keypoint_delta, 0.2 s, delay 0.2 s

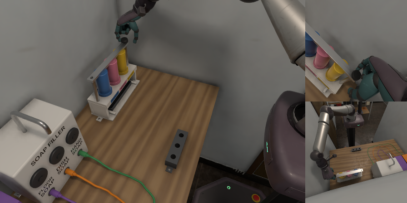R -109 497 832, 0 100 -1, -98 0 17, 33, tips 15 16 124, 14 83 125, 7 44 74, -10 40 66, -21 39 60. Base. Camera 735, 0 73 68, 100 0 0

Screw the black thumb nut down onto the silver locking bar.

R510499511487501504516501499t500500500i500489499m500500500r500500500l500500499
